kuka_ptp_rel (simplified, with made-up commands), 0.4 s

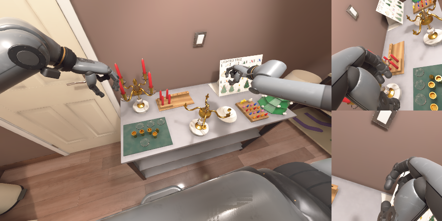R joints -40 100 19 106 56 -17 59, 566 -533 300, 34 10 -93, 91 -27 31, 9, tips 17 29 108, 26 65 109, 6 44 75, -13 40 67. L joints 62 75 -38 125 99 -68 4, 509 102 410, 2 -1 -100, -48 88 -1, 39, tips 17 -19 124, 26 -75 125, 6 -75 125, -13 -40 67. Torso joints 718. Base. Head -16 50. Camera 124 -21 688, 62 -18 -77, -27 -96 0

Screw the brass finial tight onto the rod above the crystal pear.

R: PTP_REL {A1 2.12, A2 14.69, A3 -9.93, A4 -4.85, A5 -3.31, A6 14.62, A7 12.21}
R: GRIP(9.2)
L: GRIP(39.5)
